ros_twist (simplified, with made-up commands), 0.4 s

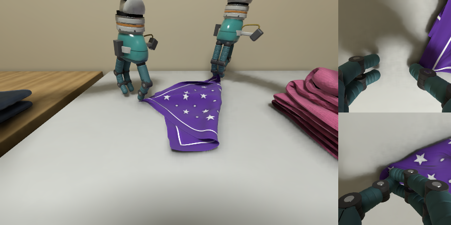R 658 -165 48, 3 7 -100, -77 64 3, 0, tips 0 -3 144, 12 1 145, -12 2 146. L 561 99 22, 10 10 -99, -63 -76 -14, 38, tips 0 28 146, 12 -27 147, -12 -27 147. Base. Head 0 31. Camera 191 0 178, 85 0 -52, 0 -100 0

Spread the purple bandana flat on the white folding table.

right_twist: {linear: {x: 0.000, y: 0.000, z: 0.000}, angular: {x: 0.00, y: 0.00, z: 0.00}}
right_gripper: {position: 0.000}
right_thumb: {thumb_x: 0.000, thumb_y: 0.000, thumb_z: 0.000}
right_index: {index_x: 0.000, index_y: 0.000, index_z: 0.000}
right_middle: {middle_x: 0.000, middle_y: 0.000, middle_z: 0.000}
left_twist: {linear: {x: -0.001, y: 0.000, z: 0.019}, angular: {x: -0.02, y: 0.05, z: -0.18}}
left_gripper: {position: 0.038}
left_thumb: {thumb_x: 0.000, thumb_y: 0.000, thumb_z: 0.000}
left_index: {index_x: 0.000, index_y: 0.000, index_z: 0.000}
left_middle: {middle_x: 0.000, middle_y: 0.000, middle_z: 0.000}
cmd_vel: {linear: {x: 0.000, y: 0.000}, angular: {z: 0.000}}
head: {pan: 0.00, tilt: 0.00}
